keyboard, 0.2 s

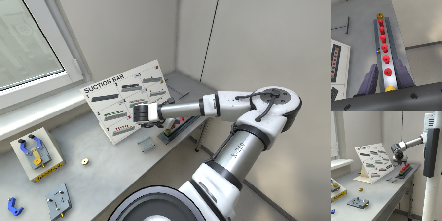R 42 494 420, 54 69 48, 69 -4 -72, 35. Base. Head -9 46. Camera 599, 0 72 70, 100 0 0

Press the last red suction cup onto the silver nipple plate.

> d1 r33 s14 z25
